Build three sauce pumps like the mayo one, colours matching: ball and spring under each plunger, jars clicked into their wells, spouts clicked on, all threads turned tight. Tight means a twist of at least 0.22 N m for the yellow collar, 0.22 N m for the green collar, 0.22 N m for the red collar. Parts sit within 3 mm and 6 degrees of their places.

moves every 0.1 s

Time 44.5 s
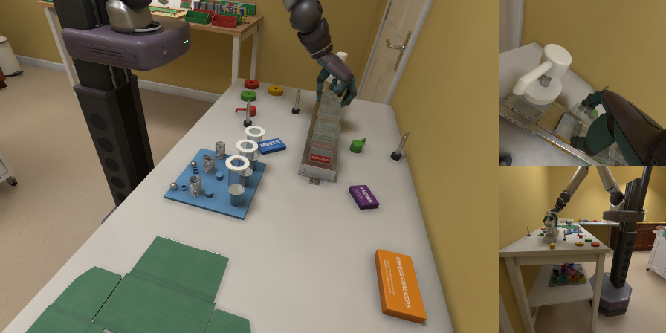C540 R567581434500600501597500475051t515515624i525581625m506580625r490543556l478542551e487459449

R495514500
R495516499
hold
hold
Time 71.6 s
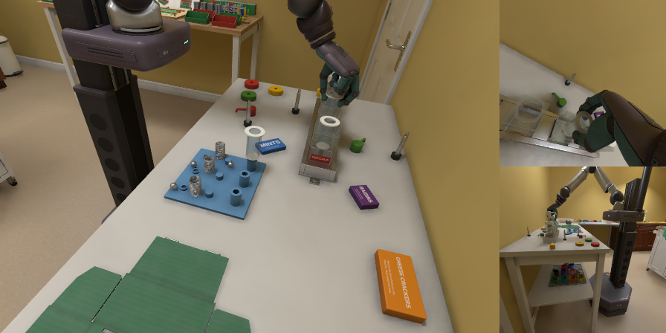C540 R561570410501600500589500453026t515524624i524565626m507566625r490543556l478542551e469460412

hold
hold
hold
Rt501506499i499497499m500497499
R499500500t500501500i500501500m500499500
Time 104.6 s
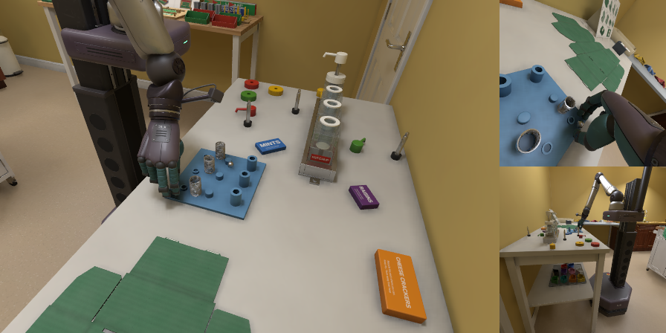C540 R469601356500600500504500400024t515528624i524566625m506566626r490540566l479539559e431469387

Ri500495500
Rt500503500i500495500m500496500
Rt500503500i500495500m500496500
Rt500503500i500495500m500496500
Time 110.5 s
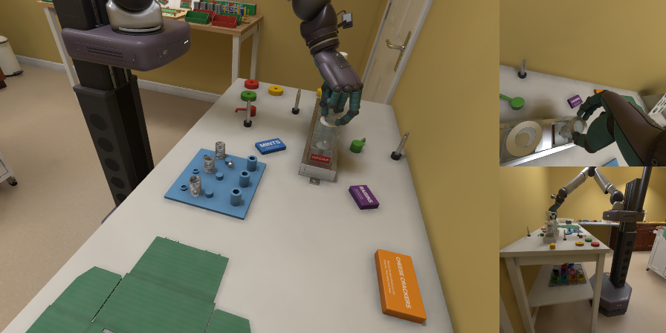C540 R555569387500600500564500423028t515523624i524567625m506567625r490540564l478540557e465463404

R498491500500498500500t500504500r500500502l500500501
R494485500500495500500t500502500l501499502
R482483499500486500500e472488497
R469487497500477500500e458487492
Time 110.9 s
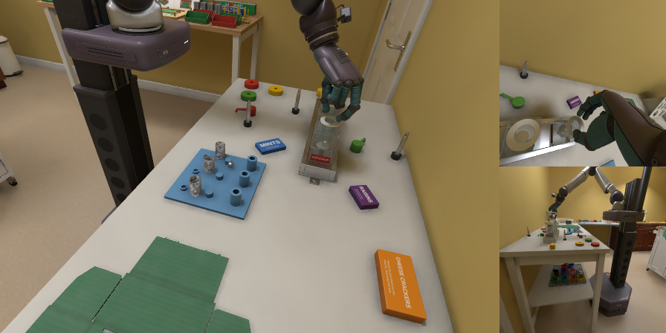C540 R555567387500600500566500425025t515527624i524567625m507567625r490540566l478540559e462461405

R457493495500468499500e446490486
R451499495500463500500e438499478
R449505495501461500500e430515465
R449511495501460500500e419540449
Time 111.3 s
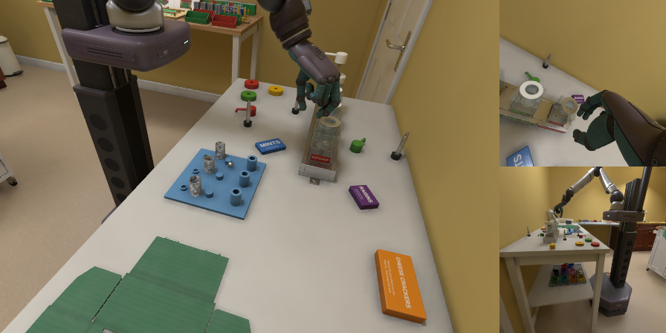C540 R541565385499600500588501452025t515527624i524567625m507567625r490540566l479539560e444459398

R450515494501460499500e410564441
R448518493500459498500e405586443
R447520493500458498500e409599454
R444522493500456498500e418604469
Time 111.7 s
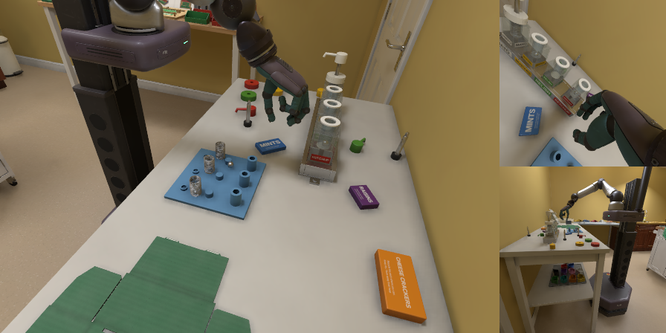C540 R523571382499600500600501500025t515527624i524567625m507567625r490540566l479539560e416482379

R442524494500453499500e434600483
R443525494500454499500
R447525496500456499500
R459525497501466499500
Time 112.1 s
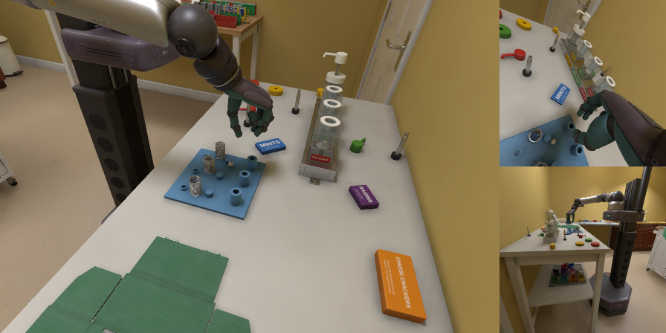C540 R505579379500600500588500547025t515527624i524567625m507567625r490540566l479539560e397511374

R473526499501478500500
R486524500500488501500
R494520501
R498512501
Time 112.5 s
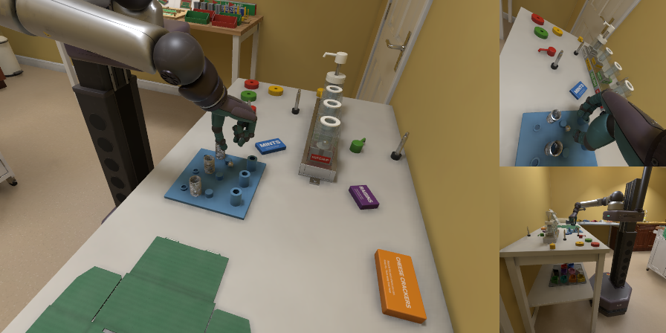C540 R498587378500600501577499564025t515527624i524567625m507567625r490540566l479539560e394519374

hold
hold
hold
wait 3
R501500502
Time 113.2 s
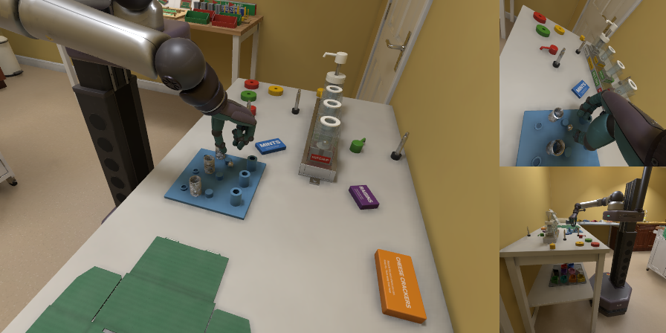C540 R498589378500600500577500564025t515527624i524567625m507567625r490540566l479539560e395519374

hold
hold
hold
R500507501e499509500
R500516502
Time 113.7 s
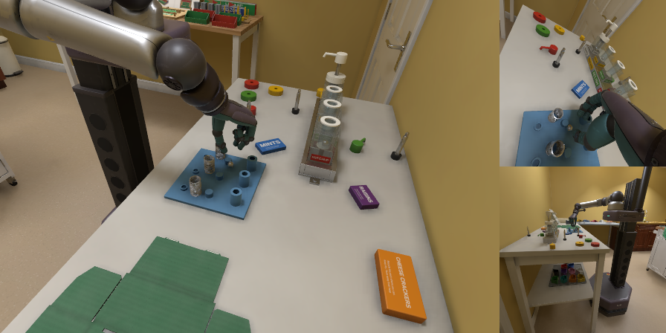C540 R498589378500600500577500564025t515527624i524567625m507567625r490540566l479539560e395519374

R500526502
R500531501
R500528501
R499520501
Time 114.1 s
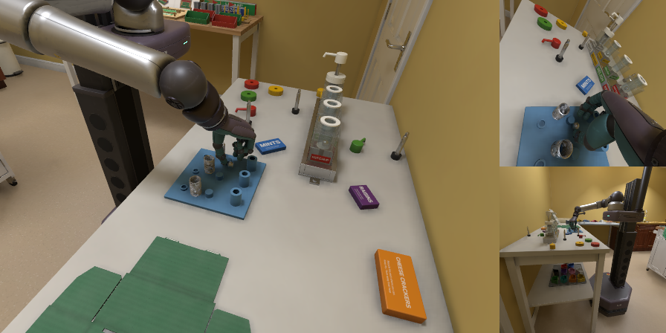C540 R499598378500600500577500564025t515527624i524567625m507567625r490540566l479539560e396525373

R499511501
hold
R500501501
hold
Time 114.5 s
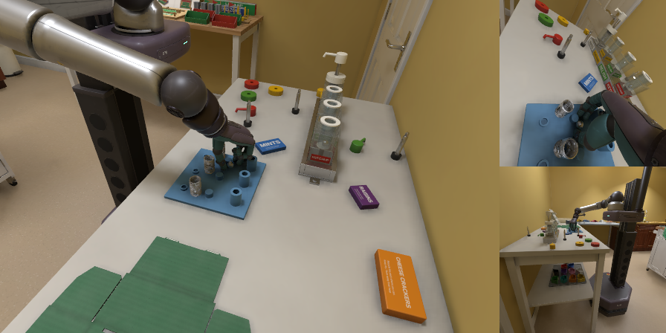C540 R498601378500600500577500564025t515527624i524567625m507567625r490540566l479539560e396526373

hold
Rt500504500i500496500m500495500
hold
Rt500504500i500496500m500495500
Rt500504500i501500500m500495500
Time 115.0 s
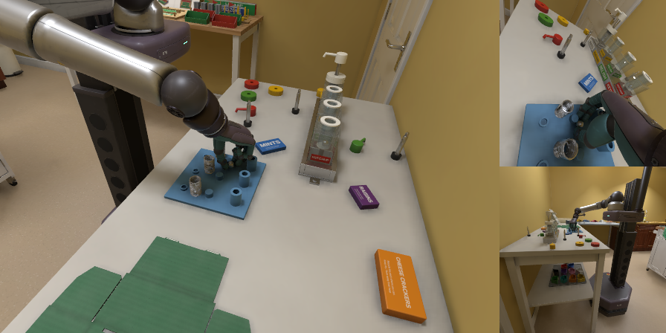C540 R499601378500600500577500564017t515531624i524564625m507562625r490540566l479539560e396526373

Rt500504500i500501500m500495500
Rt500504500m500495500
Rt499500500i500499500m499499500
Rt500504499i500497500m499498499r500500499l500500499
